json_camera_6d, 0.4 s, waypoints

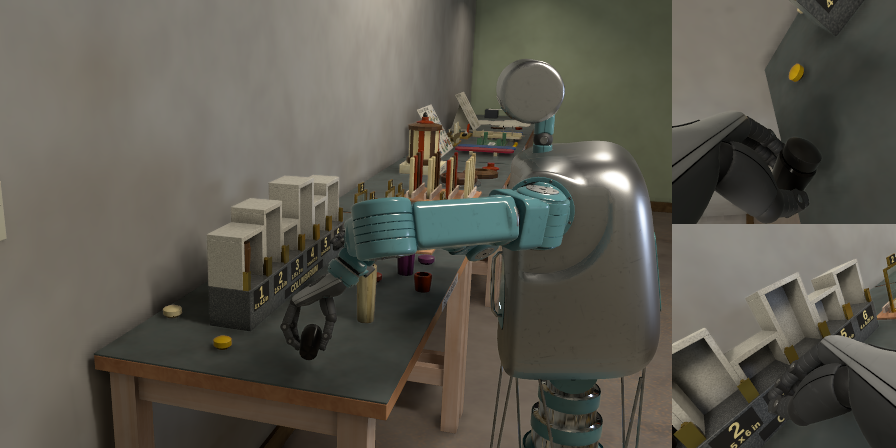R 3 47 1719, -89 43 -14, -27 -26 93, 0, tips 15 43 124, 21 53 125, 4 50 125. L -50 229 1365, -3 100 -7, 100 3 -8, 30, tips 15 -23 124, 22 -68 125, 5 -69 125. Base. Camera 612, 1 -97 -25
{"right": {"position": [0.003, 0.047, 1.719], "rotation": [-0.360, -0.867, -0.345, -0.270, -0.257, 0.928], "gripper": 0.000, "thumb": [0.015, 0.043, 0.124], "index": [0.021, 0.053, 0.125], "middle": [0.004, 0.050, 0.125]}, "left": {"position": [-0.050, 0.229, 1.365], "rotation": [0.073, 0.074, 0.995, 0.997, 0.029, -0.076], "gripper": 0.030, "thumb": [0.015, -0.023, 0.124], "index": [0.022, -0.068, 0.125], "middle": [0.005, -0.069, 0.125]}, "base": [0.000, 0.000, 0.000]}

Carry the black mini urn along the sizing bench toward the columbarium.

{"right": {"position": [0.004, 0.047, 1.720], "rotation": [-0.376, -0.850, -0.370, -0.286, -0.273, 0.918], "gripper": 0.000, "thumb": [0.015, 0.038, 0.125], "index": [0.021, 0.058, 0.126], "middle": [0.004, 0.056, 0.126]}, "left": {"position": [-0.049, 0.225, 1.368], "rotation": [0.075, 0.067, 0.995, 0.997, 0.024, -0.077], "gripper": 0.016, "thumb": [0.018, -0.049, 0.116], "index": [0.020, -0.050, 0.120], "middle": [0.005, -0.059, 0.122]}, "base": [0.000, 0.000, 0.000]}
